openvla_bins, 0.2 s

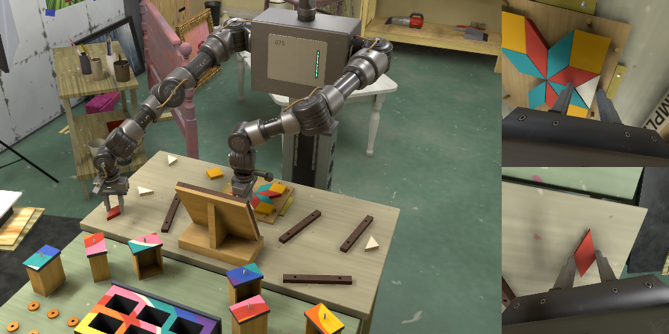R -474 144 1789, -1 84 55, -100 -1 1, 36. L -15 126 1795, 5 75 66, -39 63 -67, 44. Base. Camera 1948, 1 -84 -55

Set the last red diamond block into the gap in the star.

128 124 125 128 128 128 76 129 127 129 128 128 128 117 128 128 128
